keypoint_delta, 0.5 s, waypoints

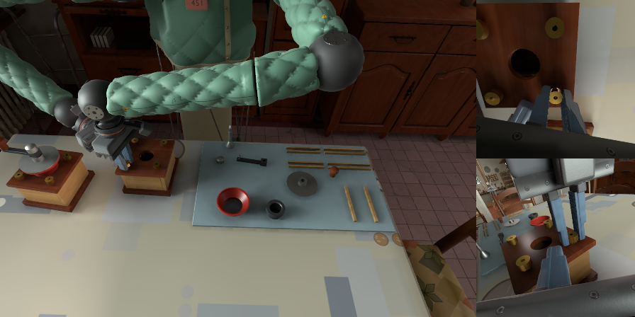R -307 605 554, 82 19 -54, -54 0 -84, 0. L -286 602 506, 0 100 0, -29 0 -96, 17. Base. Camera 716, 2 75 66, 100 -3 0

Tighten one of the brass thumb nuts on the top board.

R498506499502508506497508498 L500493501509500483489500513 B500500500
